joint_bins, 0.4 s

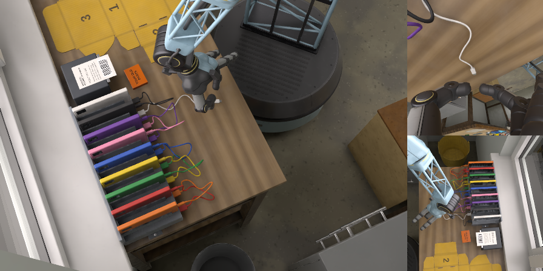R joints -2 54 -26 120 -118 -47 -80, 524 -80 797, -13 38 -91, -99 -10 10, 15, tips 0 -20 157, 30 124 157, 0 18 160, -30 122 159. Torso joints 564. Camera 1074 108 2052, -31 -13 -94, -38 92 0

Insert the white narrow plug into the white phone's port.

130 132 131 127 132 131 124 26 128 128 128 128 128 128 128 128 128 128 128 128 128
